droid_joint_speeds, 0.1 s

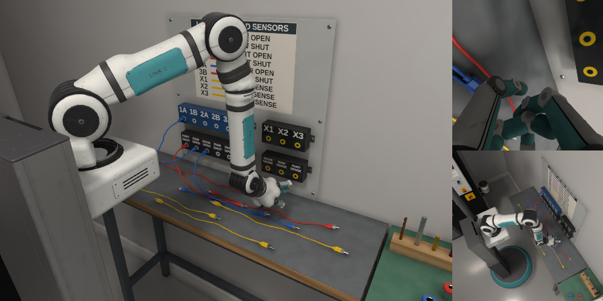R joints 33 64 115 -27 -45 73, 566 -229 946, 72 -8 -68, 11 -97 23, 21, tips 0 -14 145, -14 4 120, 15 22 108, -8 12 147, 20 7 92. Torso joints 933. Base. Camera -322 -642 1646, 73 51 -46, 56 -83 -4

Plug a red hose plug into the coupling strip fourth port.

[0.08, -0.04, -0.02, -0.87, 0.02, 0.06, 0.87, 0.000, 0.000, 0.000, 0.000, 0.000, 0.000, 0.000, 0.000, 0.000, 0.000, 0.000, 0.000, 0.000, 0.000, 0.000, 0.000, 0.000, 0.000, 0.00]
